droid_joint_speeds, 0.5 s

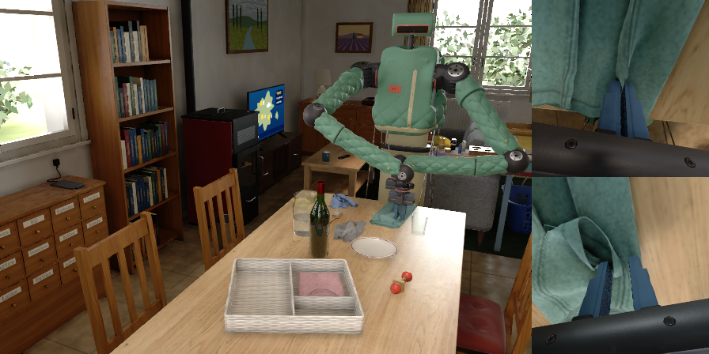R joints 75 13 -114 94 71 -65 -87, 640 114 28, 0 0 -100, 8 100 0, 20. L joints 41 39 -90 124 41 -87 82, 426 59 17, 0 0 -100, -8 -100 0, 3. Torso joints 840. Base. Camera 2613 394 811, -86 -42 -30, -44 90 0

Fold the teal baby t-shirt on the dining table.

[0.09, 0.03, 0.06, 0.11, 0.06, -0.09, 0.03, 0.82, 0.00, 0.00, 0.00, 0.00, 0.00, 0.00, 0.00, 0.96, 0.000, 0.000, 0.000, 0.000]
